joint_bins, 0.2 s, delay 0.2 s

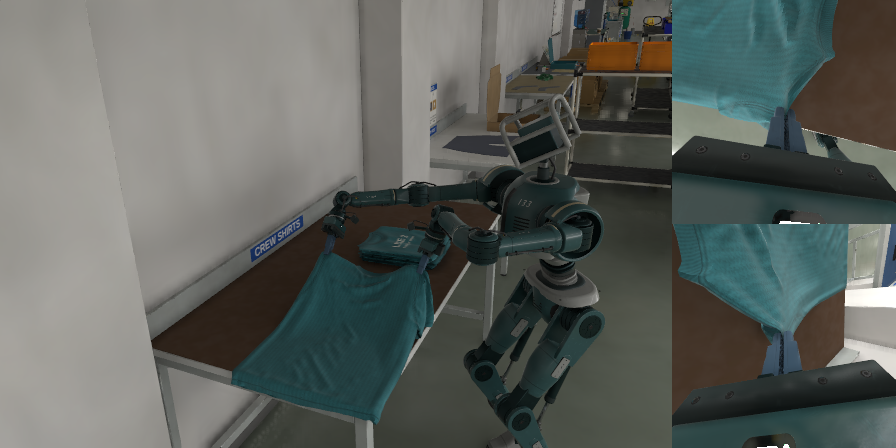R joints 79 31 -65 36 -78 68 -145, 706 -273 968, 40 52 -75, 47 59 66, 3. L joints 92 10 -92 104 -108 86 56, 426 -51 960, 33 -7 -94, -61 -78 -16, 3. Torso joints 379. Base. Camera 1028 1612 1829, -17 -91 -37, -98 20 -5

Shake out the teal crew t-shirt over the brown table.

119 144 128 156 128 123 141 0 128 122 123 132 126 134 135 12 128 128 128 128
